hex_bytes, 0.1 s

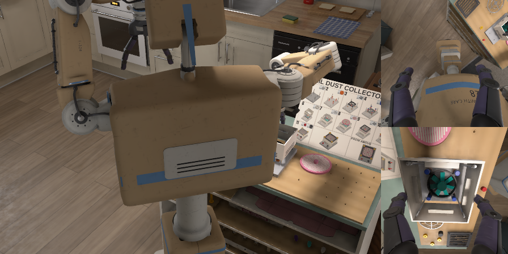R 325 1012 1436, 0 100 -1, -55 -1 -83, 126, tips 0 -83 141, 0 67 146. L -147 589 1225, 0 100 0, 97 0 23, 126, tips 0 75 146, 0 -74 147. Base. Camera 1148, -1 56 83, 100 2 0

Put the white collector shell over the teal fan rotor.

80080186B8008008000F3800800800800800800800800800800800800000800800800800800800800800800
